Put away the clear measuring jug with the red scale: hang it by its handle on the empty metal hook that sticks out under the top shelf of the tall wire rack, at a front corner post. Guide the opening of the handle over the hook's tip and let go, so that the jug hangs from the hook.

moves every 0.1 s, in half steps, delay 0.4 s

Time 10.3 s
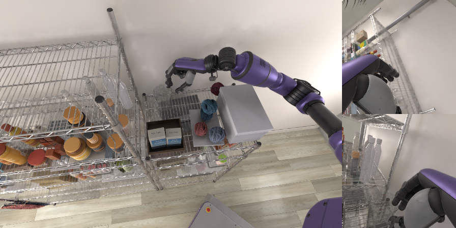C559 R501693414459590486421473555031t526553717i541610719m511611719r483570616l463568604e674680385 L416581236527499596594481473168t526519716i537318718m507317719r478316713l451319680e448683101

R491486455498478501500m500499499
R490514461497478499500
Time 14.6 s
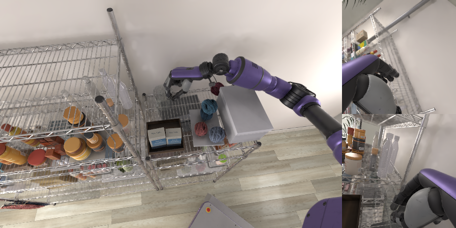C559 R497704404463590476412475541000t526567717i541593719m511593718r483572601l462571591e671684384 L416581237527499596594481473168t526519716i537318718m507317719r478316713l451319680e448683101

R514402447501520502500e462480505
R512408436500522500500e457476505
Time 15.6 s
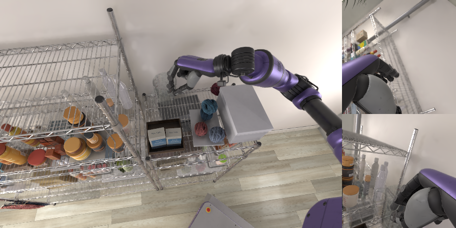C559 R501661380453588489431472567000t526567717i541593719m511594718r482575598l461573589e663671388 L416581237527499596594481473168t526519716i537318718m507317719r478316713l451319680e448683101

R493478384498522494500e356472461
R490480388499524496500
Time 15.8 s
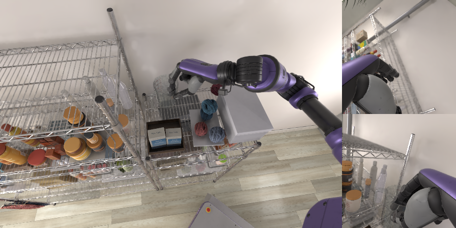C559 R501656370451587493439471574000t526567717i541593719m511594718r482575598l461573589e656669388 L416581237527499596594481473168t526519716i537318718m507317719r478316713l451319680e448683101

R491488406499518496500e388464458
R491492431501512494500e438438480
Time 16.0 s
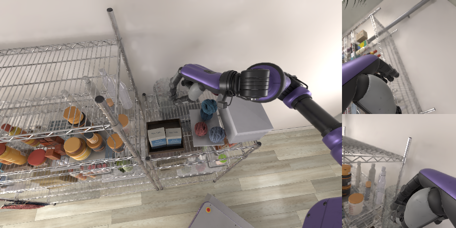C559 R501652359449586499448471580000t526567717i541593719m511594718r482575598l461573589e644666386 L416581237527499596594481473168t526519716i537318718m507317719r478316713l451319680e448683101

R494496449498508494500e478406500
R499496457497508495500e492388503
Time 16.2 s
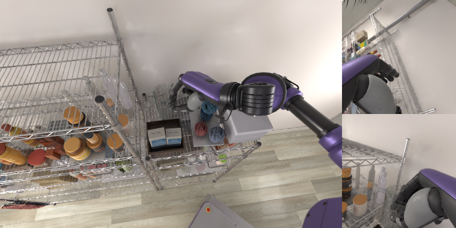C559 R500649347449586503456471585000t526567717i541593719m511594718r482575598l461573589e630663382 L416581237527499596594481473168t526519716i537318718m507317719r478316713l451319680e448683101

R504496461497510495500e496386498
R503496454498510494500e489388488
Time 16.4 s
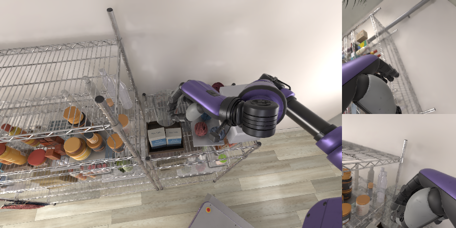C559 R500648339448585506463471588000t526567717i541593719m511593718r482575598l461573589e617659378 L416581237527499596594481473168t526519716i537318718m507317719r478316713l451319680e448683101

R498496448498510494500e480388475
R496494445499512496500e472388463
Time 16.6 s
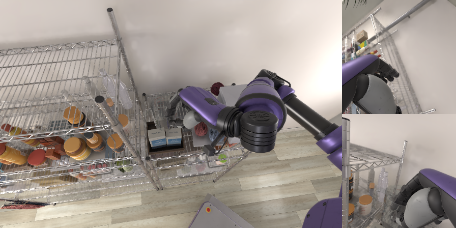C559 R497647331449585510468471590000t526567717i541593719m511593718r482575598l461573589e613648377 L416581236527499596594481473168t526519716i537318718m507317719r478316713l451319680e448683101

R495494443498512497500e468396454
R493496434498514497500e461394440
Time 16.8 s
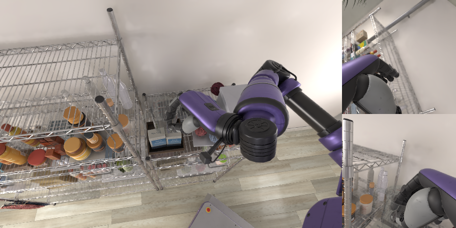C559 R497647327449585511472471592000t526567717i541593719m511593718r482575598l461573589e612635376 L416581237527499596594481473168t526519716i537318718m507317719r478316713l451319680e449683101

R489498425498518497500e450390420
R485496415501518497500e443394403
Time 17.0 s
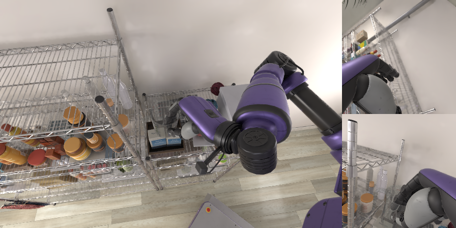C559 R496648322450586513476472593000t526567717i541593719m511594718r482575598l461573589e609622373 L416581236527499596594481474168t526519716i537318718m507317719r478316713l451319680e448683101

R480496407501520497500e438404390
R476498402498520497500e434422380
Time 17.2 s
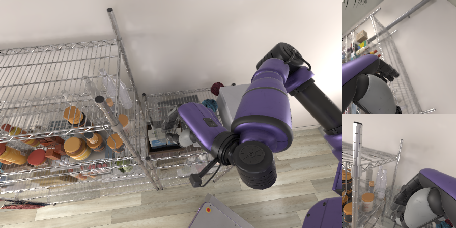C559 R495648316450585516481472594000t526567717i541593719m511594718r482575598l461573589e605609368 L416581237527499596594481473168t526519716i537318718m507317719r478316713l451319680e448683101

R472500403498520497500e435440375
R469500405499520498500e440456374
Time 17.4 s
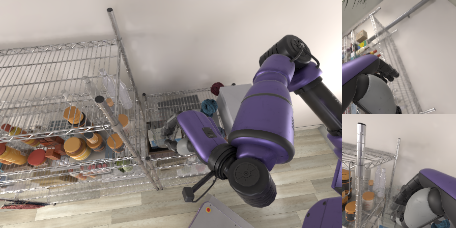C559 R494648309451585518488473595000t526567717i541593719m511593718r482575598l461573589e600596359 L416581237527499596594481473168t526519716i537318718m507317719r478316713l451319680e448683101

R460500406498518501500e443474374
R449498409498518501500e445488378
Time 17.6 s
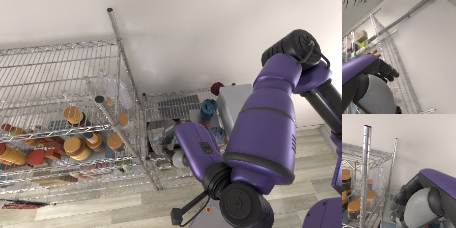C559 R492648300452585523496472596000t526567717i541593719m511593718r482575598l461573589e593584346 L416581237527499596594481473168t526519716i537318718m507317719r478316713l451319680e448683101

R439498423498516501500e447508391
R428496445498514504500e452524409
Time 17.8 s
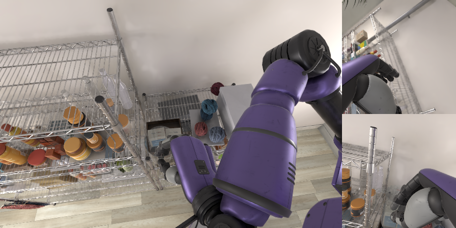C559 R488648290455585527505473596000t526567717i541593719m511594718r482575598l461573589e585576330 L416581236527499596594481473168t526519716i537318718m507317719r478316713l451319680e448683101

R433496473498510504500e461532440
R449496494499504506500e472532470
